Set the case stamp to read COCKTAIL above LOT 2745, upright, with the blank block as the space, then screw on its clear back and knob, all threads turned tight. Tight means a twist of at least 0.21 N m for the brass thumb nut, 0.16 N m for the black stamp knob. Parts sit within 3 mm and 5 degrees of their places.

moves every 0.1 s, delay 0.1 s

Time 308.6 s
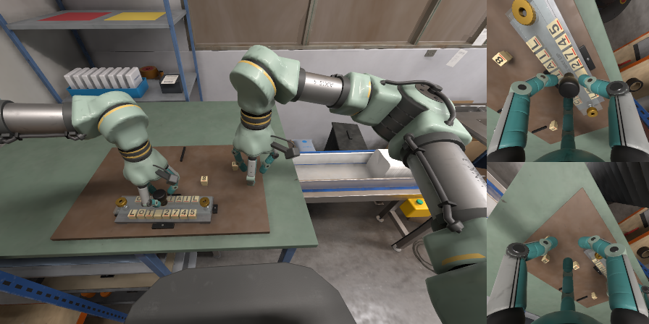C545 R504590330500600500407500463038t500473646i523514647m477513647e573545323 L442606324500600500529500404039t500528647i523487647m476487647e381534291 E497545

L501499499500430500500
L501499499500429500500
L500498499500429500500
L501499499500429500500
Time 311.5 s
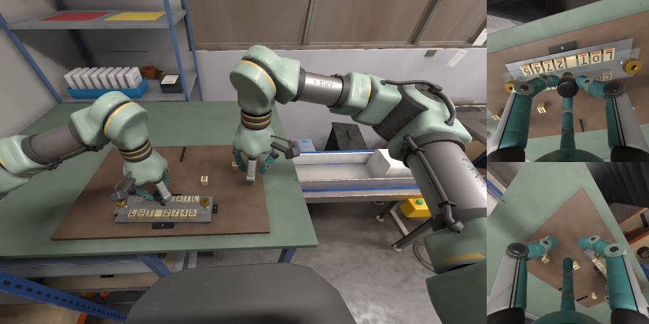C545 R504590330500600500407500463038t500473646i523514647m477513647e573545323 L442607324500600500405500467029t500523647i521489647m482489647e381563293 E497545

L502498499500527500500
L502498499500545500500
L502498499500558500500i496504498m505502498
L502498498500566500500
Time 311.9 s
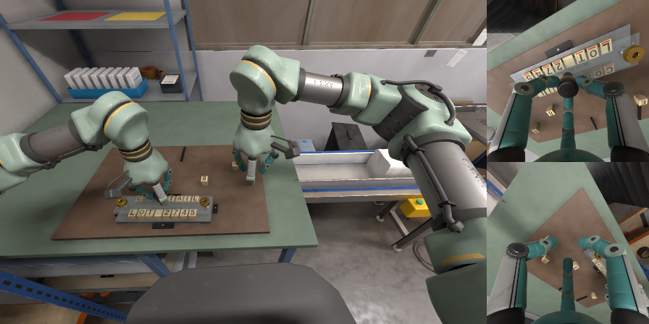C545 R504590330500600500407500463038t500473646i523514647m477513647e573545323 L442607324500600500400500503029t500523647i520488647m481490647e381559293 E497545

L502498498500569500500t500494498i496505498
L501498498500570500500i495505498m506502498
L501499498500570500500t500493498
L501499498500570500500i495506498
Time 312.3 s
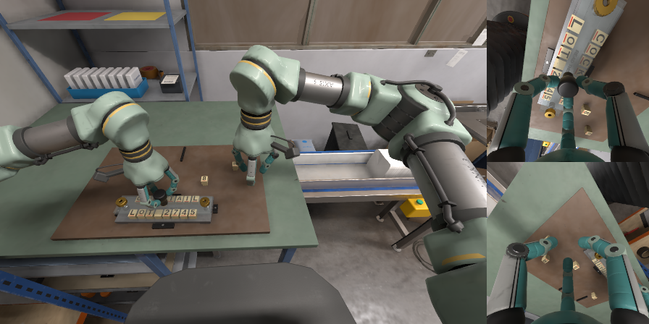C545 R505590330500600500407500463038t500473646i523514647m477513647e573545323 L442607324500600500433500575029t500523647i520488647m481490647e380553292 E497545

L501498498500571500500i494506497
L501498498500571500500
L501499498500570500500
L501499498500570500500
